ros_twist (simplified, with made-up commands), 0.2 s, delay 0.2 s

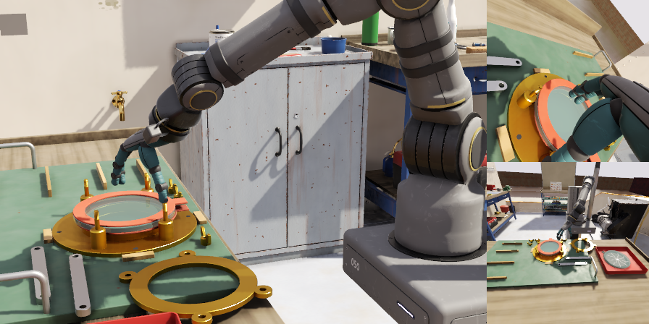R 496 -173 124, 6 -5 -100, 53 -85 8, 81, tips 13 -17 100, 17 91 103, 3 91 104. Base. Camera 645 873 476, -28 -92 -29, -95 30 -1

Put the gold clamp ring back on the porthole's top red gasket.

twist: {linear: {x: -0.013, y: 0.042, z: 0.000}, angular: {x: 0.02, y: 0.09, z: 0.74}}
gripper: {position: 0.081}
thumb: {thumb_x: 0.000, thumb_y: 0.000, thumb_z: 0.000}
index: {index_x: 0.000, index_y: 0.000, index_z: 0.000}
middle: {middle_x: 0.000, middle_y: 0.000, middle_z: 0.000}
cmd_vel: {linear: {x: 0.000, y: 0.000}, angular: {z: 0.00}}
